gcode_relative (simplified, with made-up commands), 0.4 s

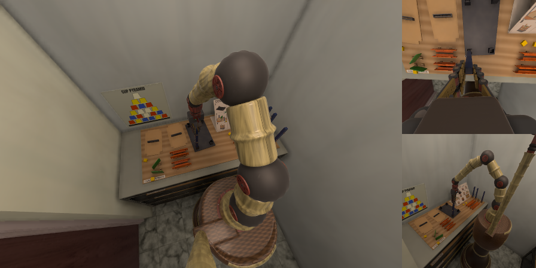R 539 71 295, -1 1 -100, 8 -100 -1, 19. Base. Camera 45 174 1053, 51 -14 -85, -26 -96 0

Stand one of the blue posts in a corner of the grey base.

G91 G1 X0.4 Y0.4 Z-28.6 A0.0 B0.0 C0.0 S0.3
